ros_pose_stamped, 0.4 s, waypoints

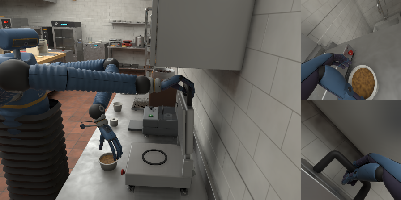R 1023 -352 459, 83 0 -56, 56 0 83, 0, tips 15 34 145, 21 44 141, 5 38 138, -10 42 136. L 614 -314 86, 3 -2 -100, -76 65 -4, 116, tips 15 27 139, 23 -111 142, 6 -111 142, -11 -112 137. Camera 850 -1271 766, -2 94 -35, 100 3 4
right_pose: {position: {x: 1.0228, y: -0.3521, z: 0.4586}, orientation: {x: 0.627, y: 0.624, z: 0.329, w: 0.331}}
right_gripper: {position: 0.0000}
right_thumb: {thumb_x: 0.0155, thumb_y: 0.0339, thumb_z: 0.1454}
right_index: {index_x: 0.0210, index_y: 0.0444, index_z: 0.1410}
right_middle: {middle_x: 0.0050, middle_y: 0.0383, middle_z: 0.1381}
right_ring: {ring_x: -0.0099, ring_y: 0.0415, ring_z: 0.1356}
left_pose: {position: {x: 0.6145, y: -0.3139, z: 0.0857}, orientation: {x: -0.421, y: 0.907, z: -0.016, w: 0.008}}
left_gripper: {position: 0.1162}
left_thumb: {thumb_x: 0.0151, thumb_y: 0.0270, thumb_z: 0.1387}
left_index: {index_x: 0.0230, index_y: -0.1109, index_z: 0.1422}
left_middle: {middle_x: 0.0060, middle_y: -0.1108, middle_z: 0.1421}
left_ring: {ring_x: -0.0110, ring_y: -0.1123, ring_z: 0.1372}

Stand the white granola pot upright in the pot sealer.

right_pose: {position: {x: 1.0233, y: -0.3530, z: 0.4657}, orientation: {x: 0.630, y: 0.625, z: 0.327, w: 0.326}}
right_thumb: {thumb_x: 0.0174, thumb_y: 0.0654, thumb_z: 0.1385}
right_index: {index_x: 0.0175, index_y: 0.0263, index_z: 0.1318}
right_middle: {middle_x: 0.0050, middle_y: 0.0364, middle_z: 0.1368}
right_ring: {ring_x: -0.0099, ring_y: 0.0409, ring_z: 0.1353}
left_pose: {position: {x: 0.6148, y: -0.3146, z: 0.0462}, orientation: {x: -0.421, y: 0.907, z: -0.016, w: 0.008}}
left_gripper: {position: 0.1138}
left_thumb: {thumb_x: 0.0151, thumb_y: 0.0230, thumb_z: 0.1407}
left_index: {index_x: 0.0231, index_y: -0.1059, index_z: 0.1421}
left_middle: {middle_x: 0.0060, middle_y: -0.1058, middle_z: 0.1421}
left_ring: {ring_x: -0.0110, ring_y: -0.1063, ring_z: 0.1372}
